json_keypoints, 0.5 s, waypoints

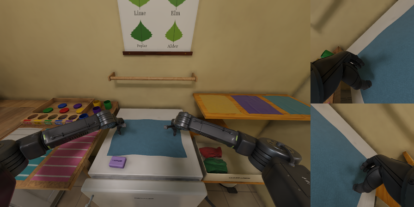R 577 -115 159, 0 0 -100, 100 0 0, 45, tips 13 10 105, 18 68 106, 4 68 105, -11 69 102, -23 71 92. L 585 213 160, -1 -1 -100, -100 0 1, 46, tips 12 -10 104, 18 -69 105, 3 -69 106, -11 -69 102, -23 -71 92. Base. Head 0 34. Camera 143 0 663, 82 0 -57, 0 -100 0
{"right": {"points": [576.8, -114.7, 279.3, 544.5, -115.1, 159.2, 609.9, -115.0, 159.4], "thumb": [12.5, 10.4, 104.7], "index": [18.0, 68.1, 105.6], "middle": [3.6, 68.4, 105.4], "ring": [-10.9, 68.8, 102.2], "little": [-23.5, 70.9, 92.1]}, "left": {"points": [585.6, 213.3, 280.0, 552.0, 212.6, 160.2, 617.7, 212.8, 159.8], "thumb": [12.3, -10.4, 104.4], "index": [18.0, -68.7, 105.5], "middle": [3.3, -68.8, 105.7], "ring": [-10.9, -69.1, 102.3], "little": [-23.2, -70.9, 92.1]}, "base": [0.0, 0.0, 0.000], "head": [-0.001, 0.600]}

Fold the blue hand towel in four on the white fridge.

{"right": {"points": [579.9, -113.7, 242.9, 546.3, -114.2, 123.2, 611.9, -114.1, 122.7], "thumb": [12.6, 10.5, 104.7], "index": [18.0, 67.6, 105.6], "middle": [3.6, 68.6, 105.4], "ring": [-10.8, 68.3, 102.3], "little": [-23.4, 70.9, 92.1]}, "left": {"points": [588.0, 218.9, 242.2, 555.2, 219.3, 122.2, 621.1, 219.4, 122.3], "thumb": [12.6, -10.9, 104.4], "index": [18.0, -68.1, 105.5], "middle": [3.3, -68.3, 105.7], "ring": [-10.9, -68.6, 102.3], "little": [-23.1, -70.2, 92.1]}}
